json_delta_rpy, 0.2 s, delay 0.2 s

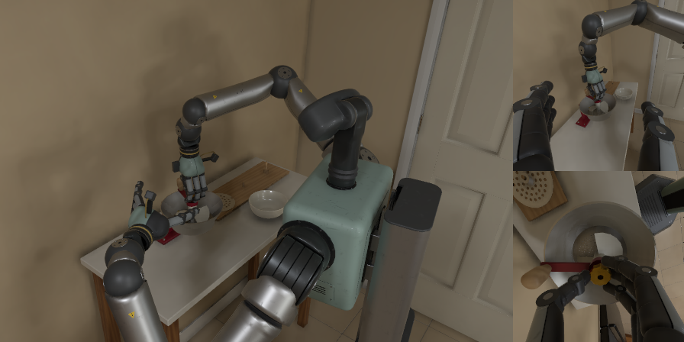R 564 -131 216, 0 0 -100, -87 49 0, 26, tips 0 -20 145, 23 13 145, 0 24 147, -23 13 145. L 450 141 378, 28 -96 -7, -94 -26 -21, 126, tips 0 76 145, 23 -74 147, 0 -74 147, -23 -74 147. Base. Camera -158 891 1010, 38 -78 -49, -89 -45 4

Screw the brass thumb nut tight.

{"right": {"position": {"x": -0.7, "y": -1.0, "z": 0.8}, "rotation": {"roll": 0.0, "pitch": 0.1, "yaw": -25.2}, "grip": 0.08}}
